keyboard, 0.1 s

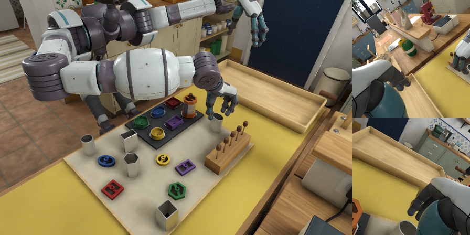R 185 555 696, 1 100 0, 84 -1 55, 49, tips 21 24 154, 30 92 155, 6 93 155. L 291 356 954, 0 100 0, -62 0 78, 119, tips 21 14 152, 30 -130 154, 6 -130 154. Camera 651, 3 64 76, 100 -4 0

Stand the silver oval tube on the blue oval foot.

R> f5 s1 x9 thumb 0 2 0 index 0 -2 0 middle 0 -2 0
